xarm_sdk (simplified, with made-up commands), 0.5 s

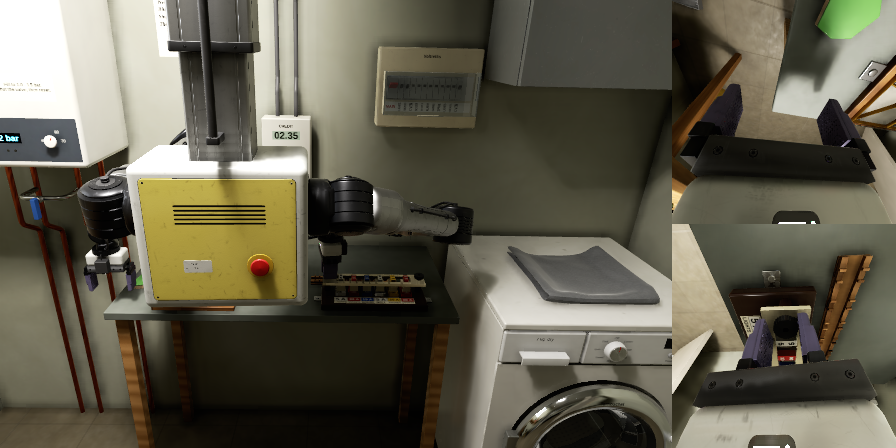R 337 -213 84, 0 1 -100, 100 10 0, 33. L 327 395 55, 0 0 -100, 0 -100 0, 94. Base. Camera -829 -147 698, 93 -7 -37, -6 -100 2
right.set_servo_cartesian([336.9, -213.2, 84.4, 180.0, -0.4, 95.6])
right.set_gripper_position(300)
left.set_servo_cartesian([327.5, 395.1, 55.1, -180.0, 0.0, 0.0])
left.set_gripper_position(850)
base.move(0.0, 0.0, 0.0)

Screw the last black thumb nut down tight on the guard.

right.set_servo_cartesian([343.4, -209.2, 83.9, 180.2, 0.1, 95.6])
right.set_gripper_position(292)
left.set_servo_cartesian([326.6, 394.4, 54.7, -180.0, 0.0, 0.0])
base.move(-0.1, 0.0, 0.0)
